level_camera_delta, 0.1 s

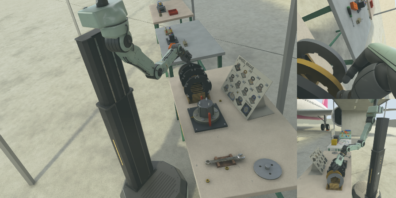R 180 949 1822, 56 83 0, -4 3 100, 8, tips 20 37 149, 21 75 150, 8 53 90, -13 48 80. Base. Camera 1156, -11 56 82, 98 19 0

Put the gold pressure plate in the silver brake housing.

R499514500500500500499t500500500i499500500m500500500r500500500 B500500500
